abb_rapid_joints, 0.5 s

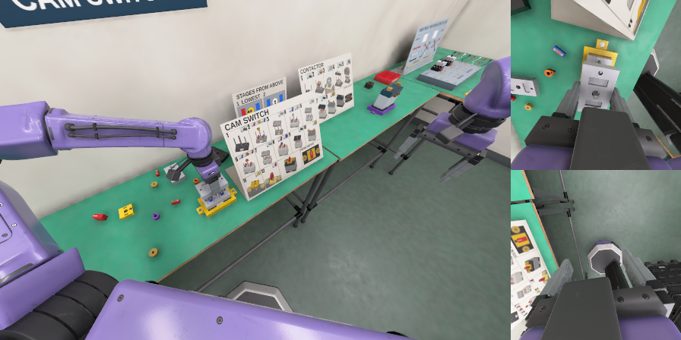R joints 149 60 44 97 77 118 -153, 480 -360 258, 0 0 -100, -64 -76 0, 94. L joints 142 48 38 122 -43 -80 32, 423 211 115, 0 0 -100, -70 -71 0, 56. Torso joints 725. Base. Camera 126 12 586, 63 10 -77, 16 -99 0
T_ROB_R: MoveAbsJ [149.1,59.9,44.3,96.8,76.9,117.7,-152.6], vmax, fine, tool0;
T_ROB_R: g_MoveTo 94.0;
T_ROB_L: MoveAbsJ [142.2,47.7,38.1,122.1,-42.6,-79.6,32.0], vmax, fine, tool0;
T_ROB_L: g_MoveTo 55.7;
Set_torso [725.4];
Set_base [0.0,0.0,0.0];

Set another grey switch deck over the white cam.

T_ROB_R: MoveAbsJ [149.0,59.8,44.3,96.7,77.0,117.6,-152.6], vmax, fine, tool0;
T_ROB_L: MoveAbsJ [139.2,47.1,37.0,122.3,-46.8,-75.7,31.9], vmax, fine, tool0;
T_ROB_L: g_MoveTo 45.6;
